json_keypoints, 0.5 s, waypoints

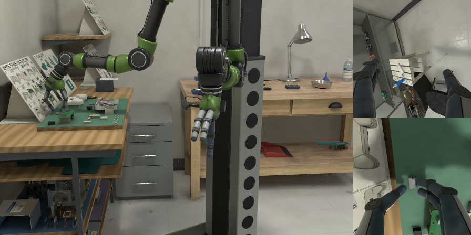R 512 -535 52, 0 0 -100, -93 36 0, 21, tips 0 -20 146, 12 18 147, -12 19 147. L 346 470 131, 43 40 -81, -60 -54 -59, 126, tips 0 75 145, 12 -74 147, -12 -74 147. Base. Camera 905 1298 474, -48 -84 -26, -87 50 -1
{"right": {"points": [512.1, -534.8, 171.7, 531.4, -542.1, 51.6, 492.8, -527.0, 51.7], "thumb": [0.0, -20.0, 145.6], "index": [11.5, 18.5, 146.9], "middle": [-11.5, 18.6, 146.7]}, "left": {"points": [294.2, 421.3, 227.7, 302.0, 430.3, 87.7, 390.0, 508.9, 173.8], "thumb": [0.0, 75.2, 145.4], "index": [11.5, -74.1, 146.5], "middle": [-11.5, -74.1, 146.5]}, "base": [0.0, 0.0, 0.000]}

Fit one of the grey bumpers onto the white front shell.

{"right": {"points": [512.8, -534.1, 156.1, 531.7, -541.3, 36.0, 493.3, -526.2, 36.2], "thumb": [0.0, -20.2, 145.9], "index": [11.5, 18.0, 146.5], "middle": [-11.5, 18.7, 146.9]}, "left": {"points": [294.0, 421.9, 227.5, 301.8, 430.8, 87.5, 389.8, 509.5, 173.6]}, "base": [0.0, -0.4, 0.000]}
